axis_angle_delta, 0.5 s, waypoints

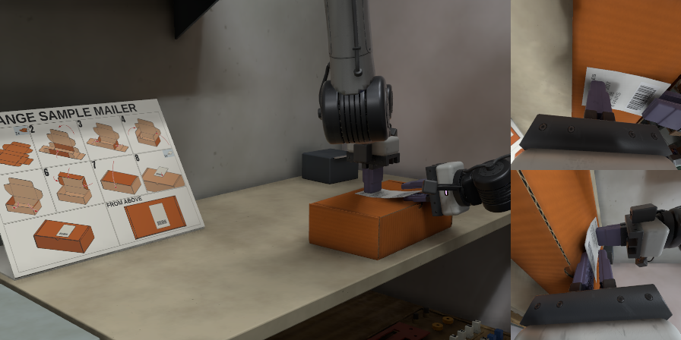R 161 -63 896, 94 27 -21, 20 5 98, 12. L 249 -39 893, -2 -1 -100, -96 -27 2, 0. Base. Camera -760 857 1193, 84 -51 -20, -52 -85 -1

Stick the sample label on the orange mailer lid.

right position: -2.3 -1.5 0.5; rotation: -0.60 0.09 -0.79 0.8
left position: -0.1 0.1 -0.2; rotation: -0.31 0.28 -0.91 0.5
base: 0.0 0.0 0.0
